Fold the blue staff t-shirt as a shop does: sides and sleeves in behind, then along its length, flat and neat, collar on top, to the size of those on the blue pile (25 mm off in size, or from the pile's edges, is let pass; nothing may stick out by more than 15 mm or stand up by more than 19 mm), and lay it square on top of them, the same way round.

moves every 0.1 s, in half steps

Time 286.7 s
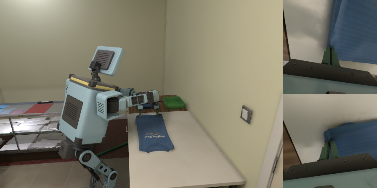C519 R539704666521598499509497400007e510627595 L493705662500600497509497400004e418639681

R497518523505500497500 L499516521
R500514516503500497500 L500514516504500501500
R499510513 L499510513
L499506504502500500500
hold
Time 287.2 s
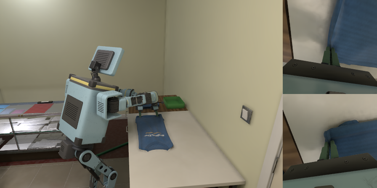C519 R539707670522597502509500400007e506630598 L492708666500600500509500400004e418640681

hold
L500500500
R500500502500500500511 L500500500500500500514
hold
R500502500
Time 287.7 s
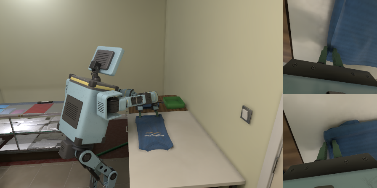C519 R539707670522597502509500400018e506630599 L492708666500600500509500400018e418640681

hold
R500500500500500500508 L500500502500500500508
R500498508501500498500 L500498508
R499496515501500496506 L499496515500500500506
R499492521501500494500 L499492521
